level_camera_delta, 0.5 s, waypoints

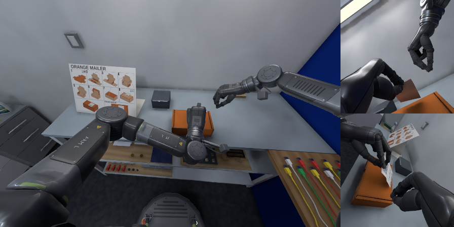R 244 391 426, -13 99 5, -91 -14 40, 0, tips 15 45 123, 24 49 125, 6 49 124, -10 40 64, -22 39 58. L 141 388 383, 22 51 83, -3 85 -52, 0, tips 15 -39 124, 24 -48 125, 6 -51 124, -10 -43 56, -22 -42 51. Base. Head 1 45. Camera 1402, 0 73 69, 100 0 0

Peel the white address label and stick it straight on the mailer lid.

R498500498500500500501t500499500i500499500m500500500r500501496l500502496 L498499502t502488496i499503498m499505497r500500500l500500500 B500500500
